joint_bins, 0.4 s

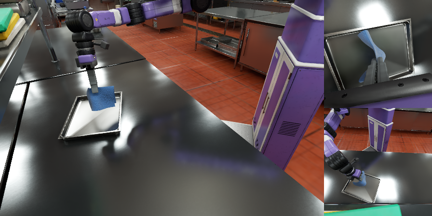R joints -38 83 -77 51 -96 84 -123, 608 655 713, -13 21 -97, -48 84 25, 2. Torso joints 371. Camera 108 1204 1083, 29 -77 -57, -95 -32 -4

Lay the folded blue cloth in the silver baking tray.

124 120 128 111 127 113 119 1 128
